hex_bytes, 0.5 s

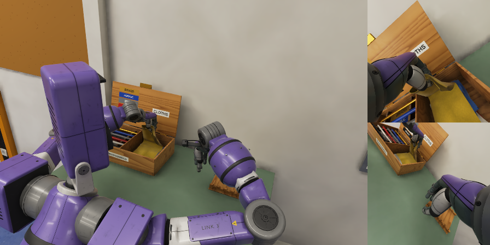R 93 585 792, 0 100 0, -4 0 100, 26, tips 15 26 124, 21 67 125, 4 68 125, -12 67 121. L -120 644 1155, 12 96 24, -43 26 -86, 0, tips 15 -40 123, 21 -54 125, 4 -55 124, -13 -51 122. Base. Camera 787, 3 46 89, 100 -6 0

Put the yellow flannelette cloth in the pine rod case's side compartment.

800800800800800800B9E8008008008008008008008008008008008007EF93C8808647F27E8FFF800800800800800800800800800800800800800800800
